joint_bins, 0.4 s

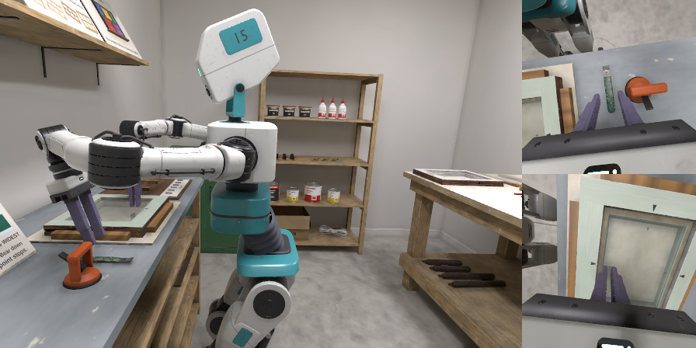R joints 97 19 -90 99 -83 91 -13, 420 -34 61, -1 -1 -100, 100 4 -1, 9. L joints 99 53 -94 97 -72 104 -131, 403 281 70, -29 -1 -96, -5 100 0, 42. Torso joints 330. Base. Camera -1 1031 412, -2 -98 -21, -100 1 4

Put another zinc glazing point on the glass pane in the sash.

124 128 125 129 123 124 129 18 128 128 128 128 128 128 128 85 128 128 128 128
